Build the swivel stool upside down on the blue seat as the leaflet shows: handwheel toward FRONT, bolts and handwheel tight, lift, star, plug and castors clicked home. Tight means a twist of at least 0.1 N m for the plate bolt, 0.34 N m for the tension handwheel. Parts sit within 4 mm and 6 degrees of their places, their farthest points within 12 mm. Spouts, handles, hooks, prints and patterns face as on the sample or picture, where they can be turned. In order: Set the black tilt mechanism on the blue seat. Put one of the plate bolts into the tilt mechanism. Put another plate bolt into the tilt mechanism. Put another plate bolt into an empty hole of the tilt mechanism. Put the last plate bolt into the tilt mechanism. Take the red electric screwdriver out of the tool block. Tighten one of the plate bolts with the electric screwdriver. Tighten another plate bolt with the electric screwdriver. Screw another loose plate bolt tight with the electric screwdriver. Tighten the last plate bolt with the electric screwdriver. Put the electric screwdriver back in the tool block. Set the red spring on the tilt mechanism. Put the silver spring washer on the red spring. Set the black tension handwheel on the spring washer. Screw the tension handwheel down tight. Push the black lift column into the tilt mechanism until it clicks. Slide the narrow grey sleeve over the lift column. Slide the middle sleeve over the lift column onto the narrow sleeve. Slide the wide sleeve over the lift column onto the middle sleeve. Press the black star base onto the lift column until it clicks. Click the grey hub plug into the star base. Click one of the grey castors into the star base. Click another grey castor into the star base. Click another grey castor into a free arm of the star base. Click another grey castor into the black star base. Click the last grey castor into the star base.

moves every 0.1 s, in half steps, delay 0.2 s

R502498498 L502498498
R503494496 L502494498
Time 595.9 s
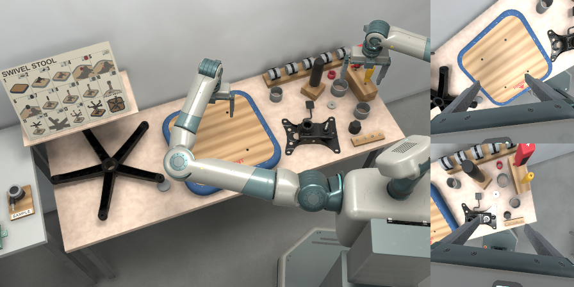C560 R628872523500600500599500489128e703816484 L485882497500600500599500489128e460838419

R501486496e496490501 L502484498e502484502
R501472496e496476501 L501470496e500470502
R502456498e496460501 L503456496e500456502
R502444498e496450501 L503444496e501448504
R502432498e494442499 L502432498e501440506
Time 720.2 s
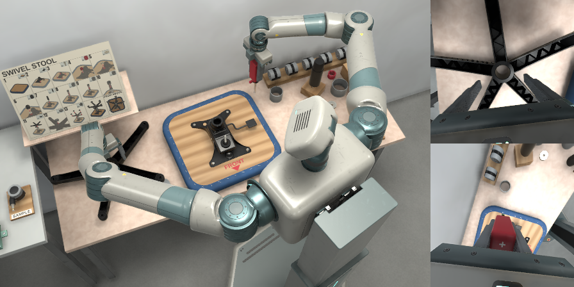C560 R533878542498600500553501415042e619809533 L376926465500600500582500558122e405817395

R620444540500506498500
R620444538500506498500
R620444538
R620444540500504500500
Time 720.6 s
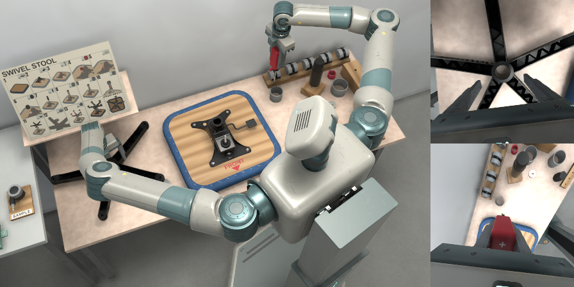C560 R554869549498600500550501413042e638804528 L377926465500600500582500558122e405817396

R620444540500506500500
R620448540
R620454538500506498500
R622464538500506498500
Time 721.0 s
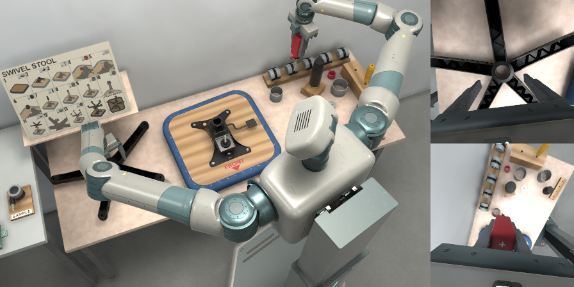C560 R575860557498600500547501412042e654802522 L377926465500600500582500558122e405817396

R624476540
R625488540500504500500
R624506540500506500500
R620522538500506498500
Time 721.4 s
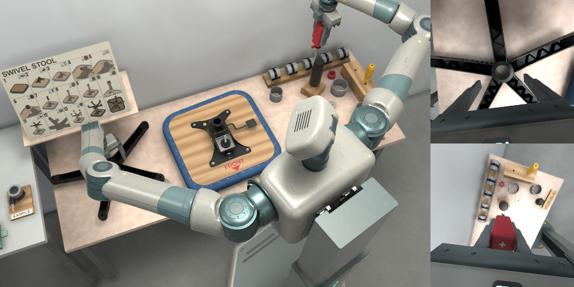C560 R599855565498600499544500410042e665801514 L377926465500600500582500558122e405817396

R610544536500506498500
R602562533
R595578530502504498500
R593588528502506498500
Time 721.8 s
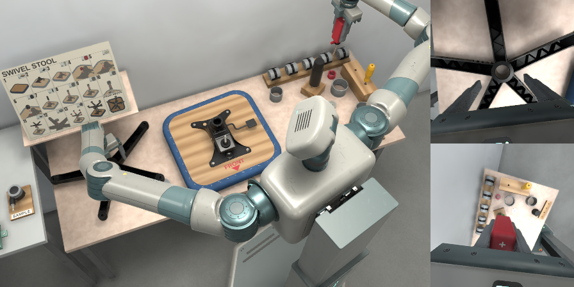C560 R616862571498600499542500409042e673803508 L377926465500600500582500558122e405817396

R589592527
R589592527502506500500
R585590526
R577584523502504500500
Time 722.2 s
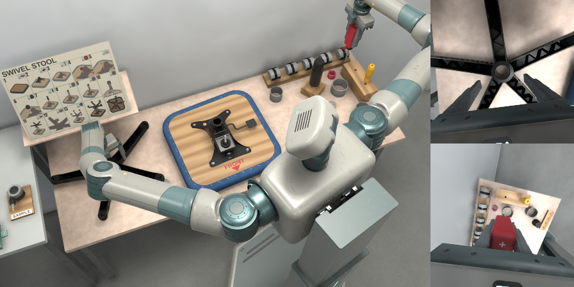C560 R632879577498600499539500408042e678805504 L377926465500600500582500558122e405817396

R562572519502504498500
R547556513
R525536506
R512518502
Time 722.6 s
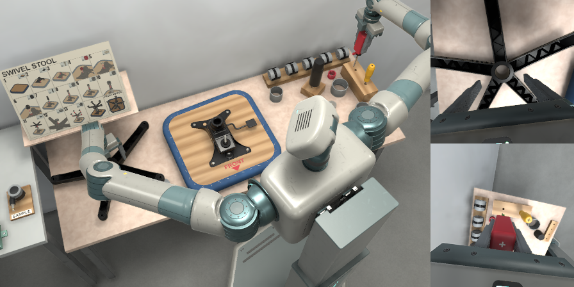C560 R643893581498600500537500407042e678808504 L377926465500600500582500558122e405817396

hold
hold
hold
hold
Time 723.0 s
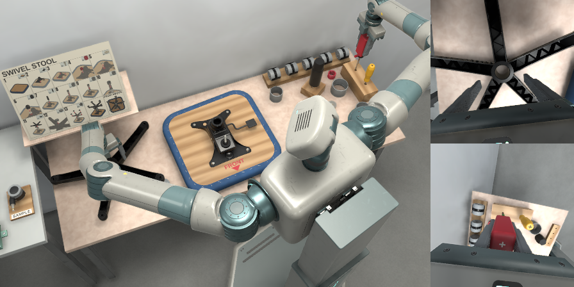C560 R645896581499600500537501407042e678808504 L377926465500600500582500558122e405817396

hold
R497496495
R497494495
R497494495
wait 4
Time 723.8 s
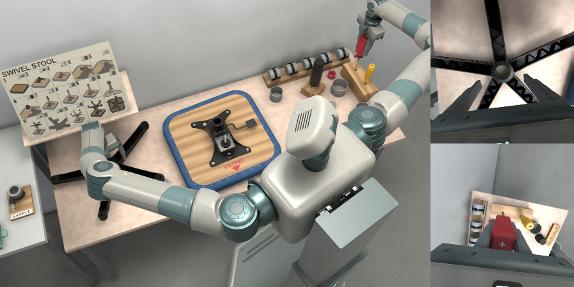C560 R645895581499600500537501407042e678808504 L377926465500600500582500558122e405817396

R500494498500502500500
R501500496e493496509
R501508496
R501524496
R501542496
R500554498
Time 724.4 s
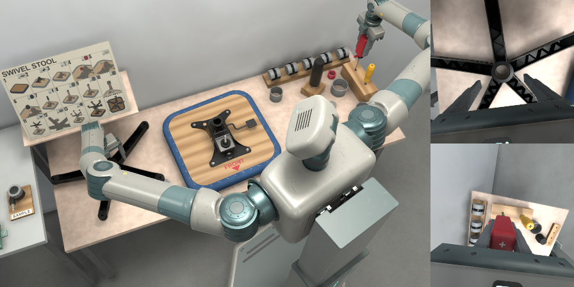C560 R645897581499600500536501407042e677808504 L377926465500600500582500558122e405817396

R500558498
R500576498
R502592500498500502500
R501572504
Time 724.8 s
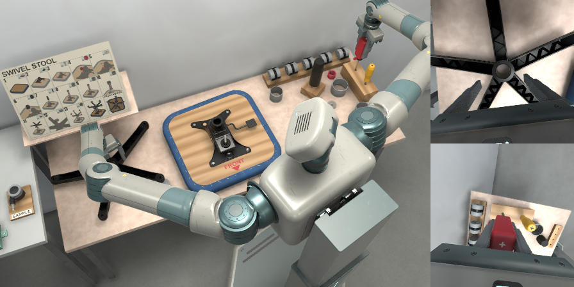C560 R645903580500600501536501407042e675810506 L376926464500600500581500558122e405817396

R500524500
hold
hold
hold
